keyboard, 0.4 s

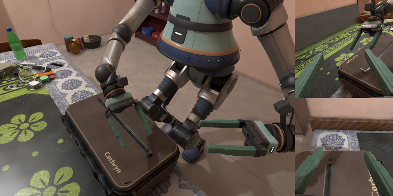R -19 421 339, 48 52 -71, -83 0 -56, 80. L 159 335 280, -99 7 7, 8 16 98, 80. Camera 633, 2 62 78, 100 -3 0

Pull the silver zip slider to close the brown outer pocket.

R> a19 r19 w2
